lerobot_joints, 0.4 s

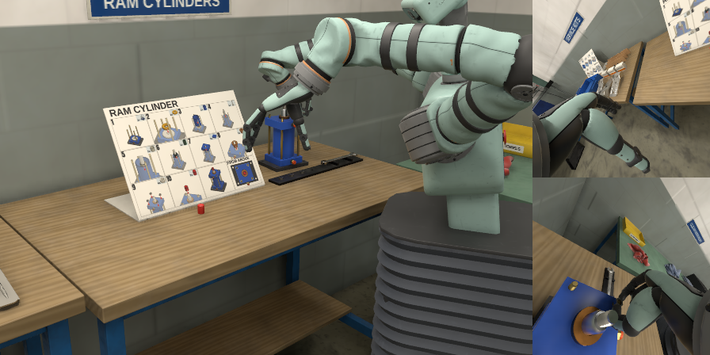R joints 116 58 -122 66 -113 135 -66, 531 -373 161, 0 0 -100, -83 -55 0, 3, tips 16 28 91, 15 49 91, 5 38 53. L joints 74 147 -50 132 129 -69 57, 328 437 308, 0 0 -100, -94 -35 0, 81, tips 13 10 103, 18 -89 104, 3 -90 105. Torso joints 203. Base. Camera 25 1327 576, 32 -89 -33, -94 -35 1
{"right_j1.pos": 115.8, "right_j2.pos": 57.5, "right_j3.pos": -121.7, "right_j4.pos": 65.9, "right_j5.pos": -113.2, "right_j6.pos": 135.0, "right_j7.pos": -65.5, "right_grip.pos": 4, "right_thumb_x.pos": 15.7, "right_thumb_y.pos": 27.6, "right_thumb_z.pos": 90.9, "right_index_x.pos": 15.4, "right_index_y.pos": 49.5, "right_index_z.pos": 91.5, "right_middle_x.pos": 5.2, "right_middle_y.pos": 37.6, "right_middle_z.pos": 52.8, "left_j1.pos": 73.8, "left_j2.pos": 147.1, "left_j3.pos": -50.0, "left_j4.pos": 131.7, "left_j5.pos": 128.8, "left_j6.pos": -69.3, "left_j7.pos": 57.2, "left_grip.pos": 100, "left_thumb_x.pos": 12.7, "left_thumb_y.pos": 10.3, "left_thumb_z.pos": 103.3, "left_index_x.pos": 17.8, "left_index_y.pos": -89.0, "left_index_z.pos": 104.3, "left_middle_x.pos": 3.4, "left_middle_y.pos": -89.5, "left_middle_z.pos": 105.2, "t1.pos": 203.1, "forward.pos": 0.0, "left.pos": 0.0, "turn_left.pos": 0.0}

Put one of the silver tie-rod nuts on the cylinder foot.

{"right_j1.pos": 116.8, "right_j2.pos": 58.8, "right_j3.pos": -121.6, "right_j4.pos": 70.7, "right_j5.pos": -115.1, "right_j6.pos": 130.7, "right_j7.pos": -67.9, "right_grip.pos": 11, "right_thumb_x.pos": 15.7, "right_thumb_y.pos": 23.7, "right_thumb_z.pos": 89.7, "right_index_x.pos": 15.3, "right_index_y.pos": 54.7, "right_index_z.pos": 90.2, "right_middle_x.pos": 5.2, "right_middle_y.pos": 37.6, "right_middle_z.pos": 57.8, "left_j1.pos": 73.8, "left_j2.pos": 147.1, "left_j3.pos": -50.0, "left_j4.pos": 131.7, "left_j5.pos": 128.8, "left_j6.pos": -69.3, "left_j7.pos": 57.2, "left_grip.pos": 100, "left_thumb_x.pos": 12.7, "left_thumb_y.pos": 10.3, "left_thumb_z.pos": 103.3, "left_index_x.pos": 17.8, "left_index_y.pos": -89.0, "left_index_z.pos": 104.3, "left_middle_x.pos": 3.4, "left_middle_y.pos": -89.5, "left_middle_z.pos": 105.2, "t1.pos": 203.1, "forward.pos": 0.2, "left.pos": -0.1, "turn_left.pos": 0.0}
